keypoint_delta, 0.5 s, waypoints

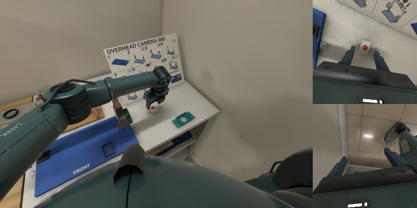R 335 897 82, 1 100 1, -65 1 -76, 110. L -15 491 433, -16 97 20, 78 0 62, 56. Base. Head -9 49. Camera 1326, 0 75 66, 100 0 0

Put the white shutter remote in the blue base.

R500500500500500500500500501 L496535505501499502500499503 B500500500 E500500
